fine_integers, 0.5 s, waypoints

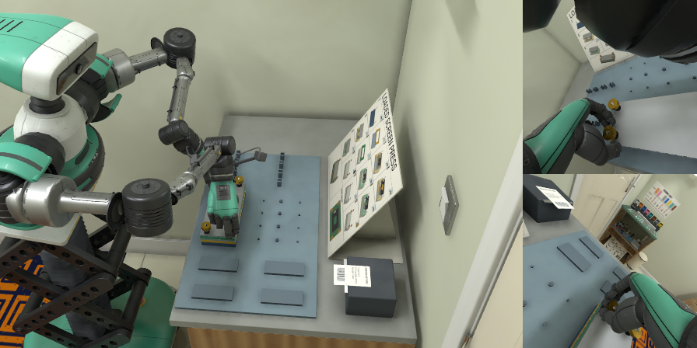R 486 -33 66, 0 0 -100, 18 -98 0, 5, tips 19 36 123, 23 52 124, 6 60 126, -10 43 56, -22 42 51. L 421 153 68, -1 0 -100, -85 -52 1, 33, tips 15 -23 125, 24 -71 126, 7 -71 125, -10 -40 66, -21 -39 60. Base. Camera 680 -966 1080, -9 75 -66, 99 10 -2
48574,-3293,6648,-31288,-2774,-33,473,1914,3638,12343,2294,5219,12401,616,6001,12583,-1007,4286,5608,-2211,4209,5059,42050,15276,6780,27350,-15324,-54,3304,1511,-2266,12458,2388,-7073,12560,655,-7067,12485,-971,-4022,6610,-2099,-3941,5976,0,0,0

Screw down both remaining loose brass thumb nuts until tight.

48209,-3417,6875,-31249,-2765,106,829,1917,3384,12387,2331,5420,12403,553,6221,12609,-1018,4307,5607,-2143,4126,5092,41883,15267,6834,27351,-15327,-50,1531,1521,-3199,12459,2391,-6012,12567,654,-6135,12571,-974,-4055,6556,-2077,-3942,5991,-8,2,-1
